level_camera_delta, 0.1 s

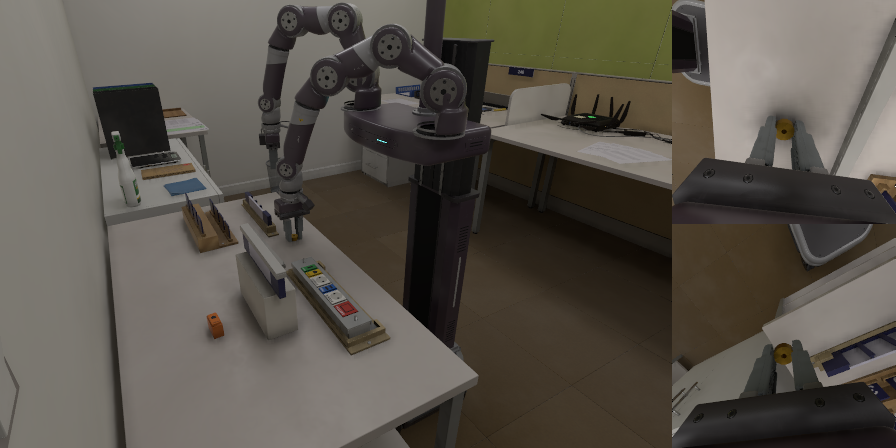R -237 476 1454, -1 100 0, 20 1 -98, 24. L -138 591 1107, -1 100 0, -88 0 -47, 24. Base. Camera 606, -1 45 89, 100 2 0

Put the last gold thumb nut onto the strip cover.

R501500497500497500490 L500496500500500500476
